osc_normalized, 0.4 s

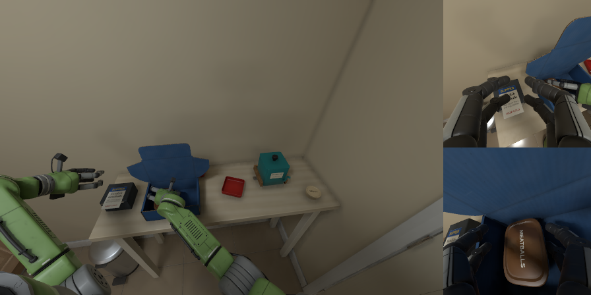R 569 304 66, 64 45 -63, 16 -87 -47, 96, tips 18 -56 147, 18 56 146, -18 57 146, -18 -56 147. L 502 503 262, 75 -13 -64, -17 -98 0, 24, tips 18 20 146, 18 -20 146, -18 -19 146, -18 20 146. Base. Camera 118 6 738, 77 3 -64, 4 -100 0

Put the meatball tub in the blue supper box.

[-0.003, 0.016, 0.032, 0.149, 0.018, -0.003, -0.53, 0.000, 0.000, 0.000, 0.000, 0.000, 0.000, 0.000, 0.000, 0.000, 0.000, 0.000, 0.000, 0.000, 0.000, 0.000, 0.000, 0.000, 0.000, 0.62, 0.000, 0.000, 0.000, 0.000, 0.000, 0.000, 0.000, 0.000, 0.000, 0.000, 0.000, 0.000, 0.000, 0.000, 0.000]
